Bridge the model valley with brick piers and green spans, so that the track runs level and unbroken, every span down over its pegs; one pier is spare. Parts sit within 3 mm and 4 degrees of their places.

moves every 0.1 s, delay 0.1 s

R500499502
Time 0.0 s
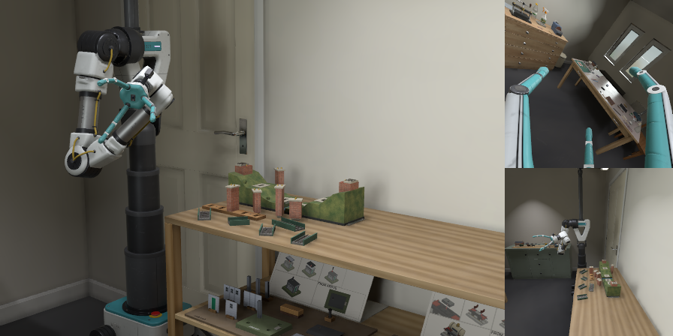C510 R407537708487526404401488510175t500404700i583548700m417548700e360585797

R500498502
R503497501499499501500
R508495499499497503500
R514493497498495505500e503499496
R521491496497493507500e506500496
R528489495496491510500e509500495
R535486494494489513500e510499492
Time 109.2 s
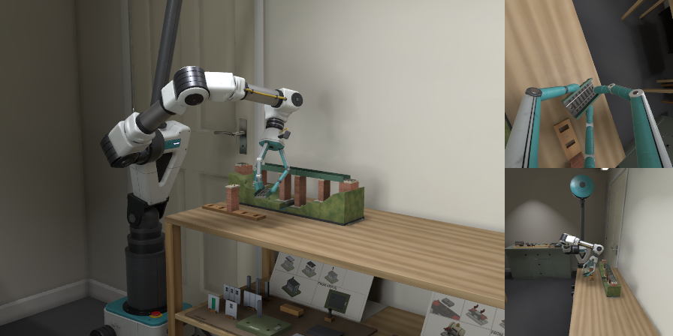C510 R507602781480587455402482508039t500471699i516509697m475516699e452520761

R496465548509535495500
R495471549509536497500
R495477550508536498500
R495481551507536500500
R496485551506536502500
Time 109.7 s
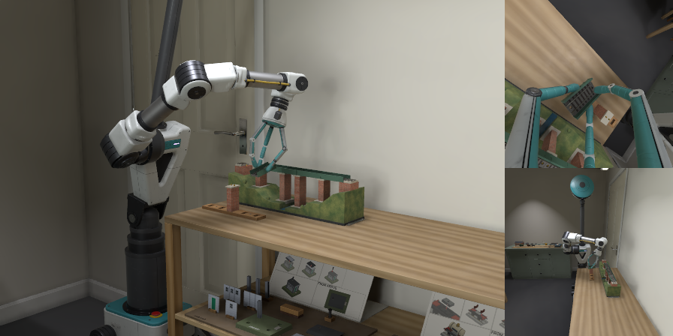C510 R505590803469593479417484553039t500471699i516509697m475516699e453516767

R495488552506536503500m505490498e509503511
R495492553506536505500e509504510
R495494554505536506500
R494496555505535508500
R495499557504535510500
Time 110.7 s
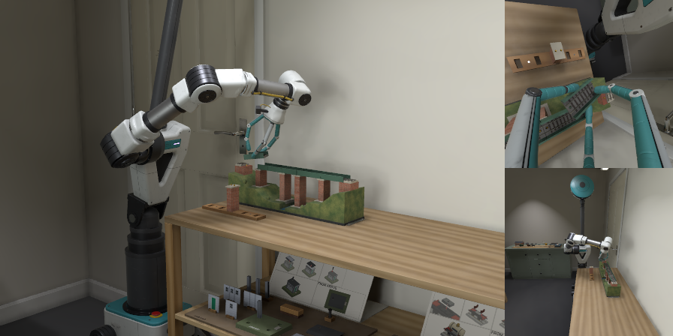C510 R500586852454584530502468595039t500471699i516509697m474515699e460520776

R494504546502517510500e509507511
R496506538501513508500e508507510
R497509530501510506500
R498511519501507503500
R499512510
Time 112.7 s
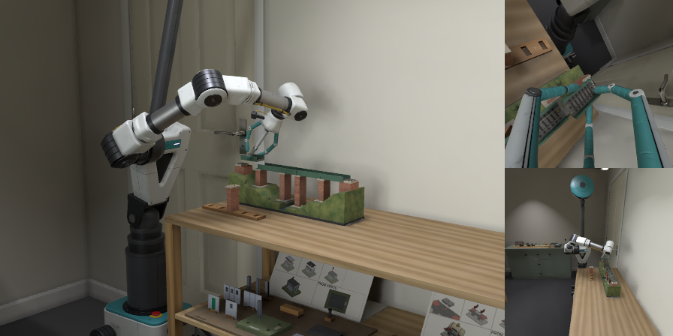C510 R498591871452577543529467590039t500471699i516509697m474515699e464524780

R500500501
R501500500500500501500
R501501499
R500502498
R500503499
R499504500
R500504501
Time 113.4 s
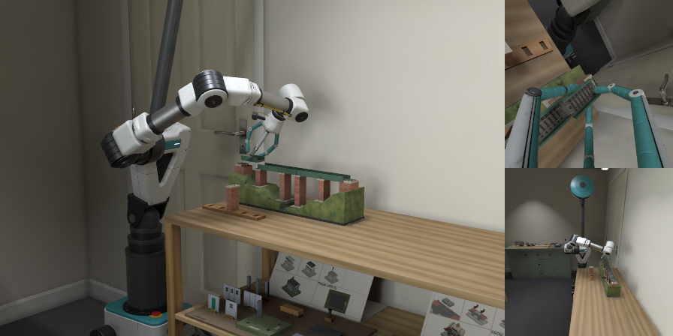C510 R498592870452576543529468590039t500471699i516509697m474515699e465524780

R499505501
R500505501
R500506500
R501506500
R500505500
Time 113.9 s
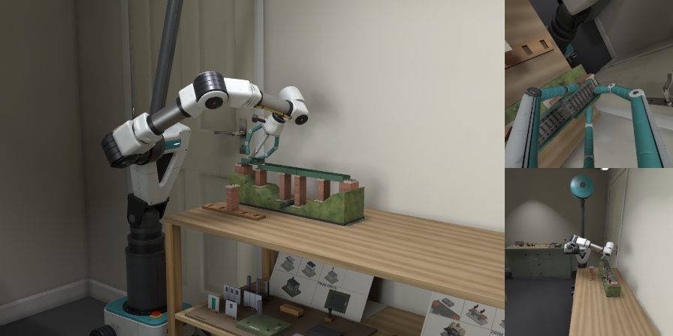C510 R498594870452576543529468590039t500471699i516509697m474515699e465525780

R500505501
R499505501
R499505501
R499505501
R500504501
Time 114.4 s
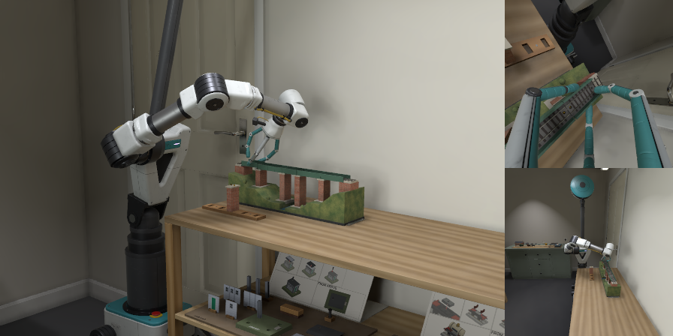C510 R498597870452576543529468590039t500471699i516509697m475515699e466526780

hold
R500501501
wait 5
Rt500504499m503494499
Rt500501500m500499500
Rt500499500i501500500m499500500
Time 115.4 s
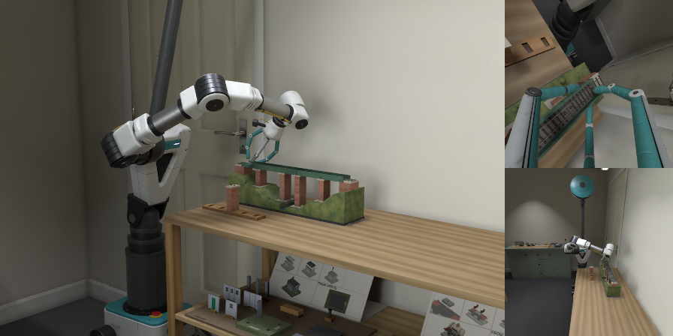C510 R498598870452576543529468590039t500471699i516509697m475516699e466527779

Rt500498500i502501500m499500500
Rt500497500i503502500m498500500
Rt500497500i503502500m497501500
Rt500493500i511507501m492503500
Ri512507502m494503500
Ri510506502m497501500
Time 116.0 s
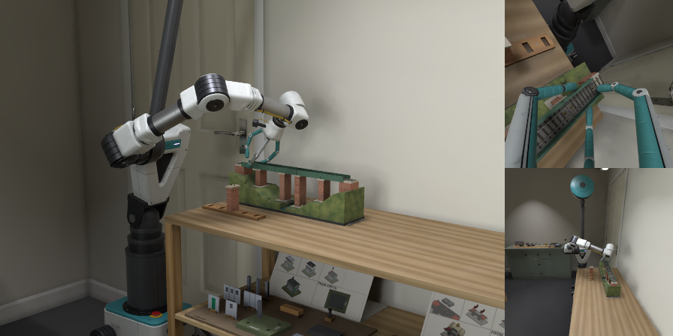C510 R498598869452576543529468590055t500464699i525515698m468519699e466527779

Ri505503501
R501496499i503501500
R505489495
R504479490
R495467484
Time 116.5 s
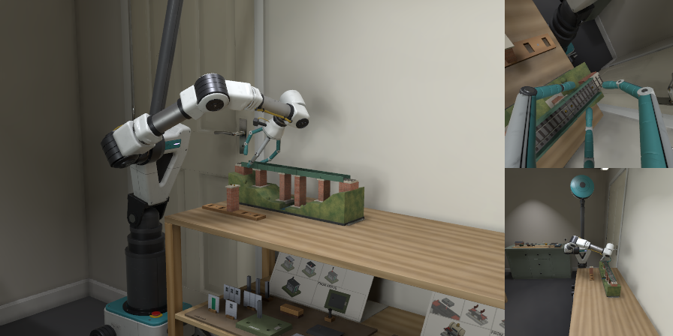C510 R499596868452576543529468590063t500462699i533519699m467520699e466527779

R484461482
R475459481
R472463483
R474468485
R478474488
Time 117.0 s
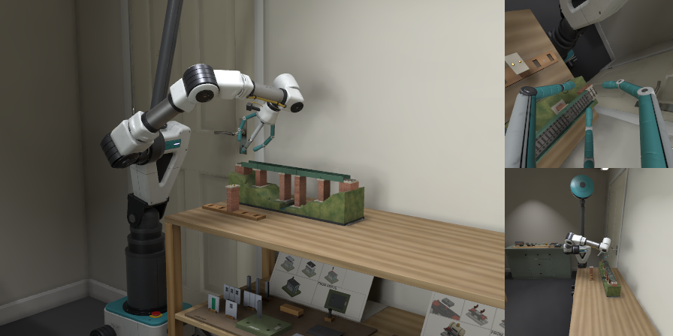C510 R492581861452576543529467590063t500462699i533519699m467520699e458519773

R484481492
R489487496
R494493499
hold
hold
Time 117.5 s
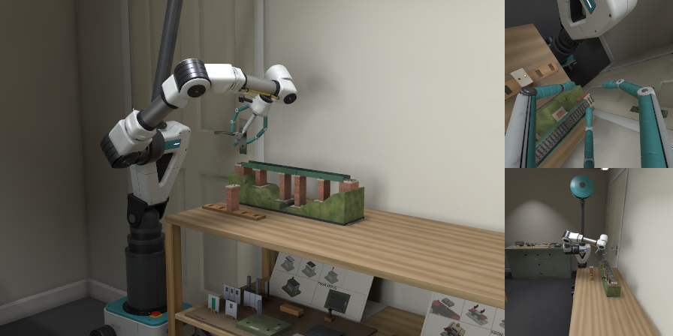C510 R487575858452576543529467590063t500462699i533519699m467520699e452515768

hold
hold
hold
hold
hold
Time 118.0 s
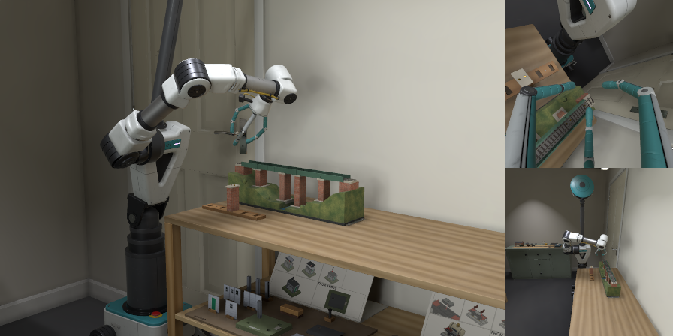C510 R487575858452576543529468590063t500462699i533519699m467520699e452515769

hold
hold
hold
hold
hold
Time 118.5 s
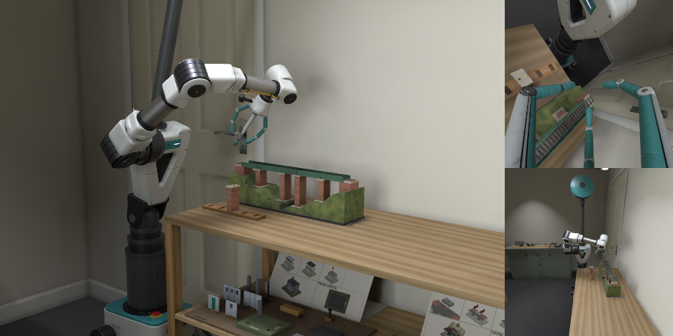C510 R487575858452576543529468590063t500462699i533519699m467520699e452515769

done
